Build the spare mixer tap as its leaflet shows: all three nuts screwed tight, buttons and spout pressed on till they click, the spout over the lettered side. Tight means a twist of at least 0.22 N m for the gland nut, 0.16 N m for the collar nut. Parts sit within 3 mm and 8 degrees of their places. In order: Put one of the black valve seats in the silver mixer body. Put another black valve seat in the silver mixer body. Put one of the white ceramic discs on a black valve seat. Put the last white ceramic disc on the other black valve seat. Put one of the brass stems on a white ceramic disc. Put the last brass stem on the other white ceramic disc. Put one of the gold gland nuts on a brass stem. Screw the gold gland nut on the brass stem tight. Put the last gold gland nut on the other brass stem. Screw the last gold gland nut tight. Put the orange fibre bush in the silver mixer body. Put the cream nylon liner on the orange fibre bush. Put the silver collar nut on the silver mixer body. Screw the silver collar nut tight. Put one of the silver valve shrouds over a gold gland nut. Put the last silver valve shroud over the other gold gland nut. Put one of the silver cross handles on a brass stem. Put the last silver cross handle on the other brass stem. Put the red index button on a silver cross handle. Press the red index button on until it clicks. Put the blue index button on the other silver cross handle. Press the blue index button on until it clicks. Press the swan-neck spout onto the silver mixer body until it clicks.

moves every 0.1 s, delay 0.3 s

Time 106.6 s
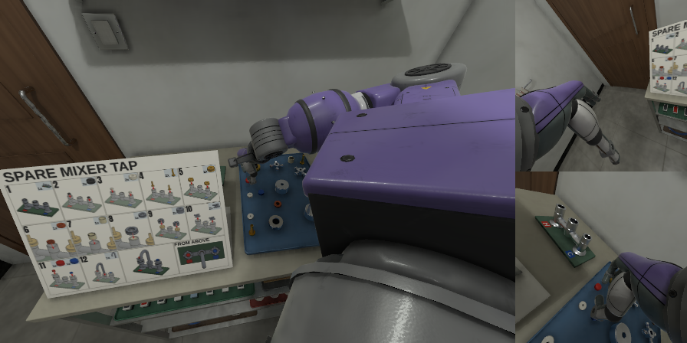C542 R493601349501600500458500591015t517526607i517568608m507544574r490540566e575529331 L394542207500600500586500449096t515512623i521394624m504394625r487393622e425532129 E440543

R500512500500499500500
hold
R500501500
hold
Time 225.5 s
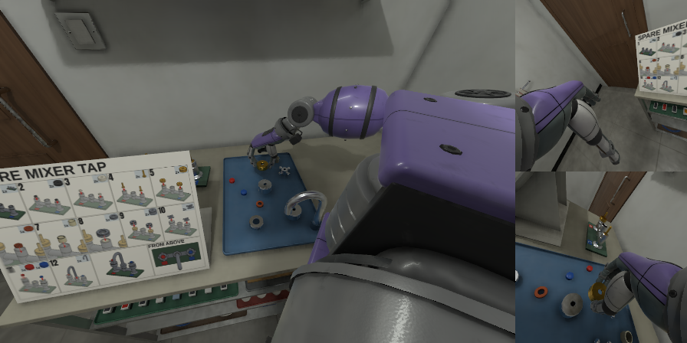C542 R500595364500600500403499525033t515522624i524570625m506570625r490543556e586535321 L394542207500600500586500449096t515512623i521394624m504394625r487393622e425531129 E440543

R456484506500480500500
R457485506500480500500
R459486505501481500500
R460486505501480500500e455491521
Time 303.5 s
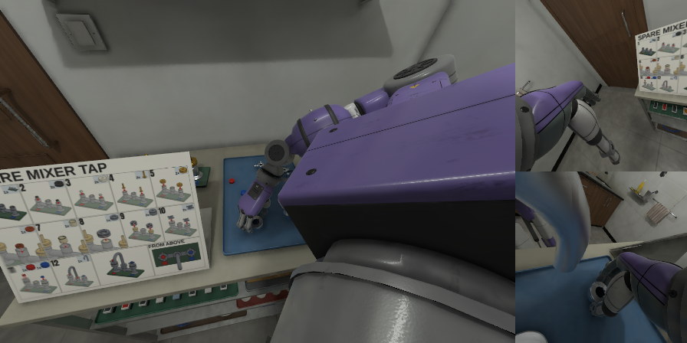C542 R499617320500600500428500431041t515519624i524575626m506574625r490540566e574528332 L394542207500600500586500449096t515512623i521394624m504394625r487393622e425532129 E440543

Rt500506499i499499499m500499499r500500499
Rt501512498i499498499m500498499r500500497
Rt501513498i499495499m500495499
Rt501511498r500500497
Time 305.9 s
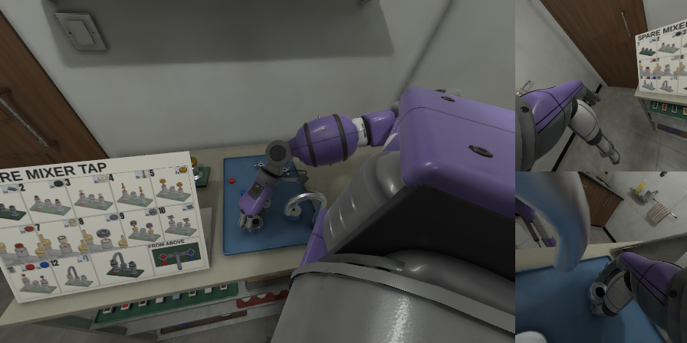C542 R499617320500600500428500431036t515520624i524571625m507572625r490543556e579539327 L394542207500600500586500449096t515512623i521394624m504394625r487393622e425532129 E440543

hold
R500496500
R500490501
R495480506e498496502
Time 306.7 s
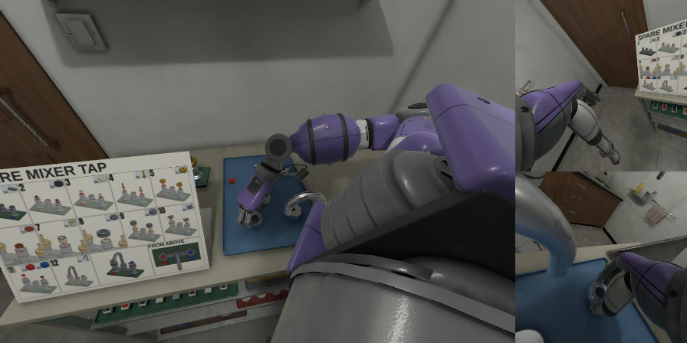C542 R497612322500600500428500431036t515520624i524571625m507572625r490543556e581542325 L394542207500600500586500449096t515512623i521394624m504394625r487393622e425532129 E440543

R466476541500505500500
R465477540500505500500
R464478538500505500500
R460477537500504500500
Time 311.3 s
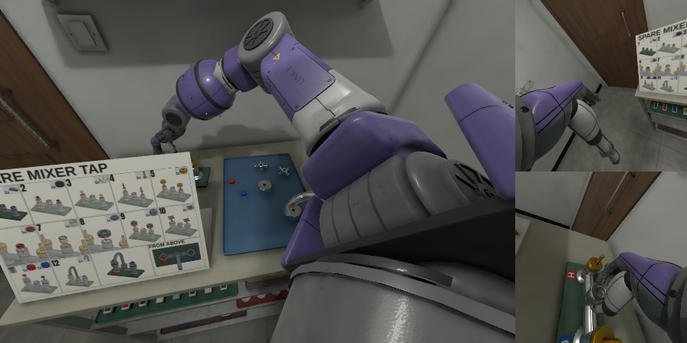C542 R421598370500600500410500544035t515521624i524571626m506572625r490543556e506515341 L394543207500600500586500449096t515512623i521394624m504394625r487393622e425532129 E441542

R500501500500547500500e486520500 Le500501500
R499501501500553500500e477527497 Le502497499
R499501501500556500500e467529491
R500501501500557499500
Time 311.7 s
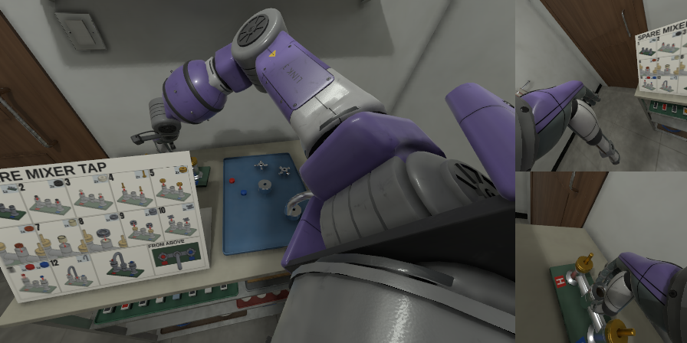C542 R421598370500600500440500580035t515522624i524571626m506572625r490543556e503515340 L394542207500600500586500449096t515512623i521394624m504394625r487393622e425532130 E441543

R500501500500556499500t502516497i499493499m500492498
R500501500500551499500t501506499i500498499m500498499
R500501499500543499500t501500500i500501500m500501500
Rt501500500i500502500m500502500
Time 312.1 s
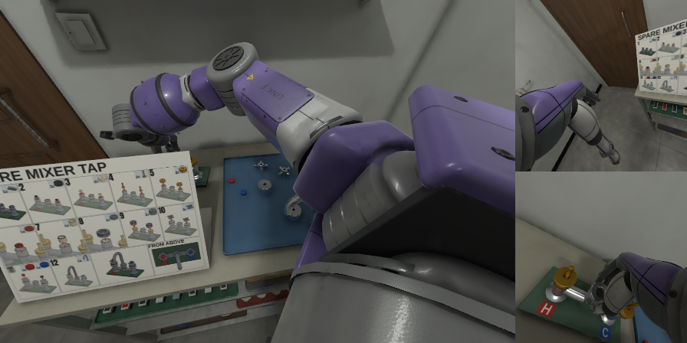C542 R421598371499600500513500599035t515520624i524570625m506571625r490543556e492524336 L394542207500600500586500449096t515512623i521394624m504394625r487393622e425531129 E440543

R501501498499503500500t501499500i500503500m500502500
R501501499499483500500t500498500i500503500m500502500e517488513
R501501499500468500500t500495500i500507500m500505500r500499502
R501501499500455500500t500496500m500504500r500499505
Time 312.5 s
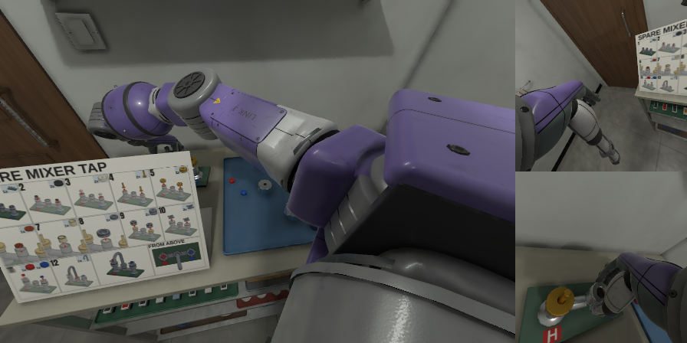C542 R421598371500600500556500583039t514519624i524571626m506574625r490543556e477532326 L394542207500600500586500449096t515512623i521394624m504394625r487393622e425531129 E441543

R501502499499449500500t500499500i499504500r500499505e545485526
R501501500499446500500i499501500r500499506
R500500500500446500500t501504500i500497500m500497500r500499506
R500500500500450501500t500506500i500495500m500495500
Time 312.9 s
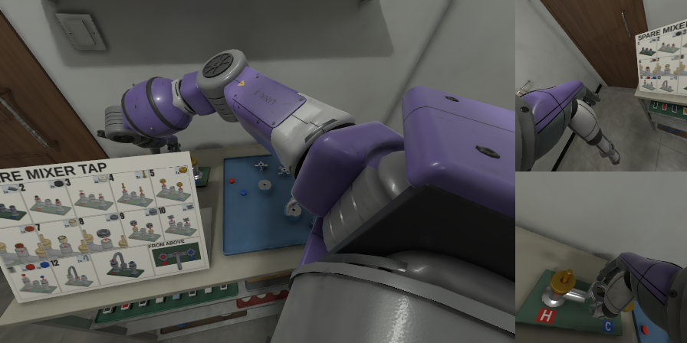C542 R421599370500600500510500599049t514515624i524578625m506578625r490542559e488527334 L394542207500600500586500449096t515512623i521394624m504394625r487393622e425531129 E441543

R500500501500460501500t500505500i500495500m500495500e528500509
R500500501500479501500t500504500i500495500m500495500
R500499501500498500500t500499500i500495500m500499500
R499500500499517500500t500504499i500498499m500498499
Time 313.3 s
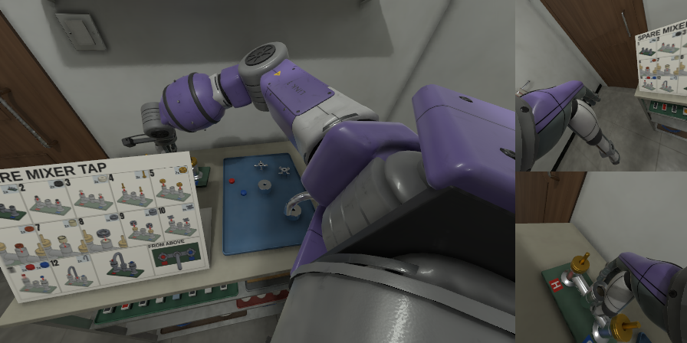C542 R421599370500600500437500577040t515520624i524574626m506574625r490541566e507524343 L394542207500600500586500449096t515512623i521394624m504394625r487393622e425531129 E440543

R499500500499532500500t501512498i499495499m500495498r500500498
R500500500500544500500t502520496i499492498m500491497r500500497
R500500500501552500500t502520495i499491498r500500497e457502483
R500500500501556500500t502520495i499490498m499489497r500500497
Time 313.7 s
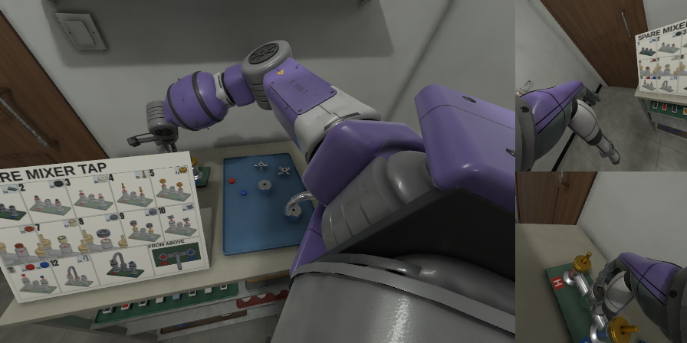C542 R421599370500600500445500583038t515520624i524572625m506573625r490541566e507524342 L394542207500600500586500449096t515512623i521394624m504394625r487393622e425531129 E440543

R500500501500556499500t502515497i499493499m499492498
R500500501500550499500t501505500i499498500m500497500r500500501
R500500500500541499500t500499500i500501500m501501500
Ri500502500m501502500
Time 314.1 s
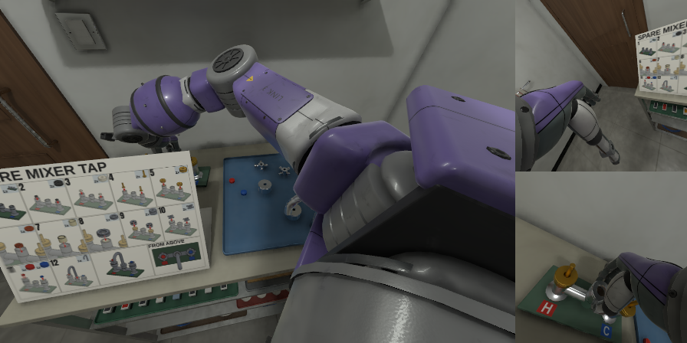C542 R421599370499600500514500599035t515522624i524571625m506572625r490541562e492525336 L394542207500600500586500449096t515512623i521394624m504394625r487393622e425531129 E440543

R500500499500502500500t500499500i500503500m500502500
R500500500501482500500t500498500i500503500m500502500e516487513
R501500501501468500500t500496500i500504500m500504500
R501500500500455500500m500503500
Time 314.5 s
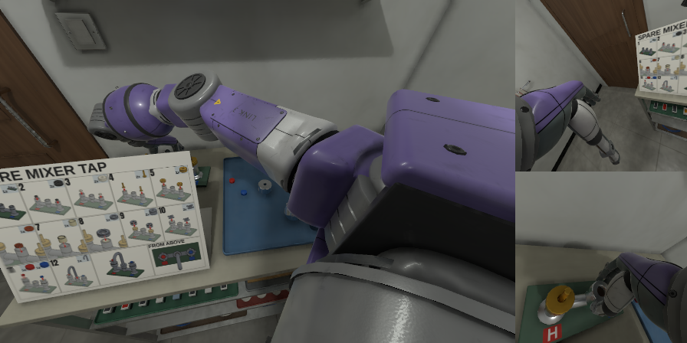C542 R421599370500600499556501583039t514520624i524573625m507575625r490541563e477532326 L394542207500600500586500449096t515512623i521394624m504394625r487393622e425531129 E441543

R501500500499449500500r500500501e545484526
R500500500499446500500t501499500r500500502
R500500500499445500500t501504500i500497500m500497500r500499503
R501500500500450501500t501506500i500495500m500495500e541499515
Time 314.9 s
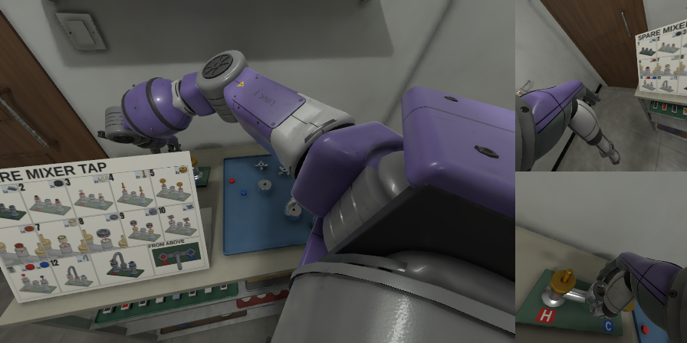C542 R421599370500600500511500599047t514516624i524578625m507578626r490541563e487527334 L394542207500600500586500449096t515512623i521394624m504394625r487393622e425531129 E441543

R500498500500460502500i500495500m500495500r500500501
R500499500500478501500t500504500i500495500m500495500
R500501500500497500500t500499500i499500500m500497500
R499500500499518500500t500506499i499496499m499497499r500500499
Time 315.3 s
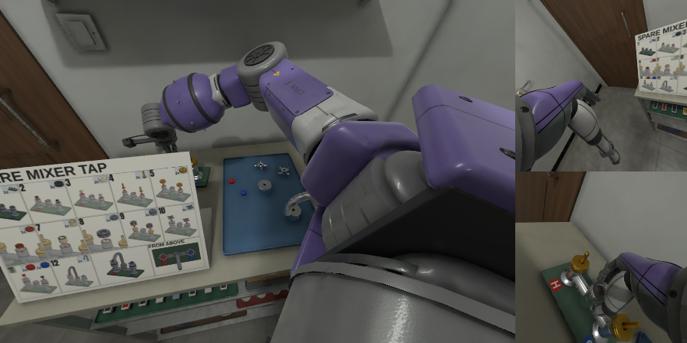C542 R421600370500600500442500582040t515520624i524574625m507574626r490540566e504525342 L394543207500600501586500449096t515512623i521394624m504394625r487393622e425532129 E441543

R499501500499532500500t501515497i499493499m499494498r500500497
R499500500500545500500t502521495i499490498m499491497e467499488
R499500500501552500500m500491497r500500497
R499500501501556500500t503520495i499489498m500490497r500500497e451506477
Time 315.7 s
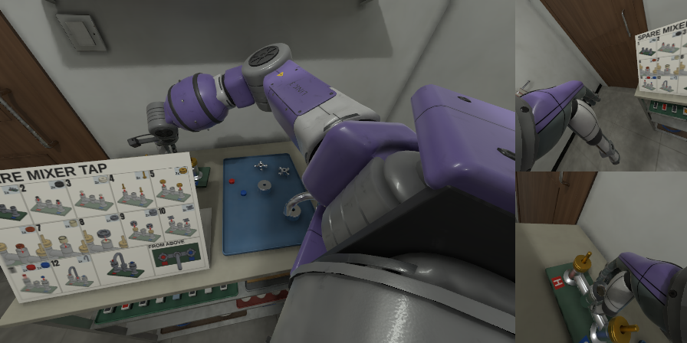C542 R421600370500600499445501584037t514520624i524573625m506573626r490540566e507525343 L394543207500600500586500449096t515512623i521394624m504394625r487393622e425532129 E441543

R499499501500555500500t502515497i499492499m500492498r500500498
R499499501500550499500t501505499i500498499m500498499r500500501
R499500500501542499500t501500500i500501500m500501500r500500502
R500500499501522500500t501500500i500502500m500502500
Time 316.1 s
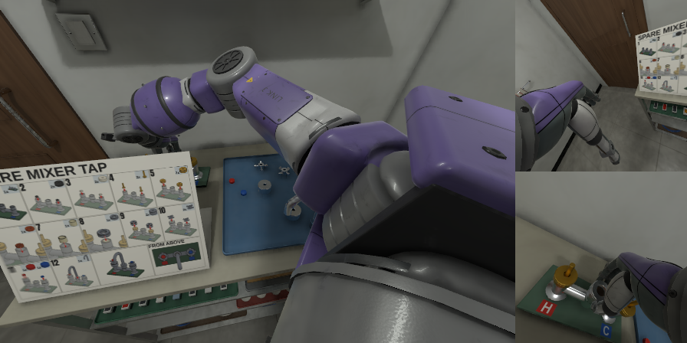C542 R421599370500600500513501599035t514521624i524572625m506572625r490540562e491526337 L394542207500600500586500449096t515512623i521394624m504394625r487393622e425532129 E441543

R500499499501503500500t501499500i500503500m500502500
R501499501500483500500t501498500i500503500m500502500
R500500501500468500500t500496500i500504500m500504500e529482522
R501500501500456500500t500497500
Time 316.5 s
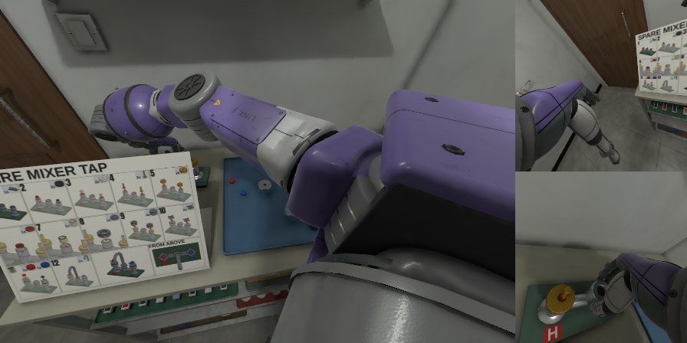C542 R421599370500600500556500583039t514520624i524574625m506574625r490540563e477533326 L394543207500600500586500449096t515512623i521394624m504394625r487393622e425532129 E441543

R501500499500448500500r500500501
R501499500499445500500t501499500r500500502e549489524
R500500500499445500500t501504500i500497500m500497500r500500503
R500500500500451501500t501505500i500495500m500495500r500500502
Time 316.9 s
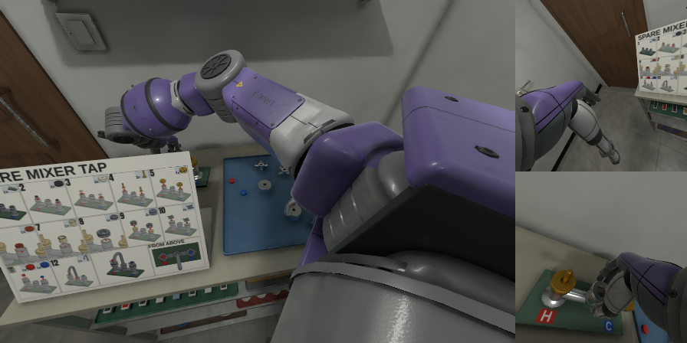C542 R421599370500600500501500600047t514516624i524578625m506578625r490540563e492526337 L394542207500600501586500449096t515512623i521394624m504394625r487393622e425532129 E441543

R500500500500459501500i500495500m500495500e530502510
R500499501500478501500t500504500i500495500m500495500
R500500501500497501500t500504500i499500500m500499500
R500500500499518500500i499498499m500498499
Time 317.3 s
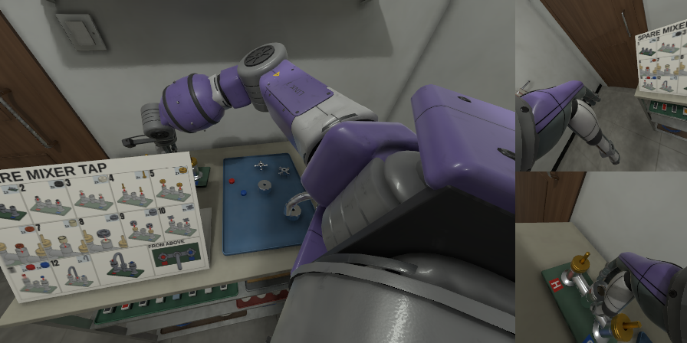C542 R421599370500600500442500581040t515520624i524574625m506575625r490540566e505525342 L394542207500600500586500449096t515512623i521394624m504394625r487393622e425532129 E441543

R500500500499533500500t501511498i499494499m500495498r500500498
R499500500500544500500t502517496i499489498m500491497r500500497e466498488
R499500500501552500500t503519495m500491497r500500497
R499500501501556500500t503520495i499489498m500490497r500500497
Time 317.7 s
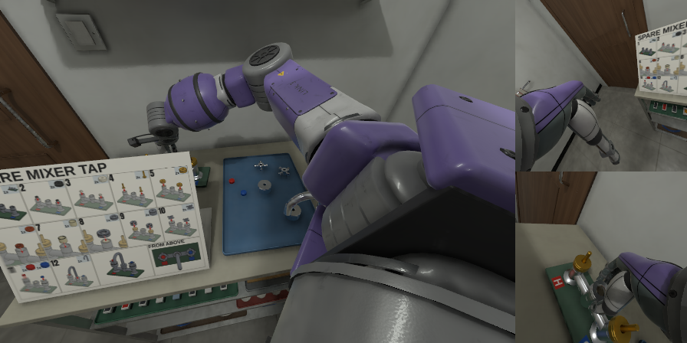C542 R421599370500600499445501583038t514521624i524574625m506573625r490540566e507525343 L394542207500600500586500449096t515512623i521394624m504394625r487393622e425532129 E440543

R499500501500555500500t502515497i499492499m500493499e450513473
R499500501500551499500t501505500i500498500m500498500r500500501
R499500500501542499500t501500500i500501500m500501500
R499500500501526499500t501500500i500502500m500502500
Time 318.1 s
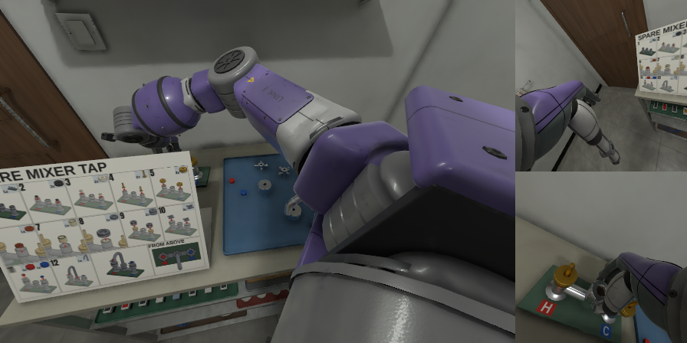C542 R421599370499600500514500599035t514522624i524572625m506572625r490540562e492526337 L394542207500600500586500449096t515512623i521394624m504394625r487393622e425532129 E441543

R500500500t501499500i500503500m500502500
R501500500500502500500t501498500i500503500m500502500
Rt501496500i500504500m500504500
hold
